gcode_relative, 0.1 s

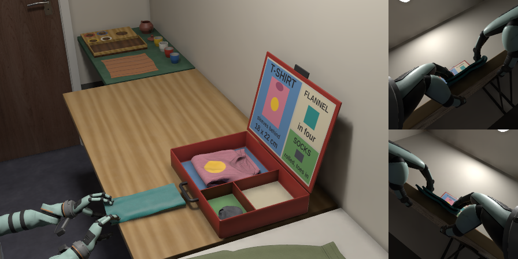R 559 -42 764, 85 37 -37, 38 7 92, 47, tips 13 13 104, 18 70 105, 4 75 105. L 564 50 766, 85 -38 -37, -37 7 -93, 45, tips 12 -13 104, 18 -69 106, 3 -70 106. Base. Camera 344 -1329 1882, 32 80 -51, 93 -38 -2

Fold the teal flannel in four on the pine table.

T1 G91 G1 X-1.4 Y0.6 Z0.7 A0.0 B0.0 C0.0 S40.5
T1 M100 (thumb) 0.0 1.0 0.0
T1 M100 (index) -0.1 -2.1 0.1
T2 G91 G1 X-2.4 Y0.1 Z1.0 A0.0 B0.0 C0.0 S36.4
T2 M100 (thumb) 0.0 -1.0 0.0
T2 M100 (index) 0.1 2.3 0.1
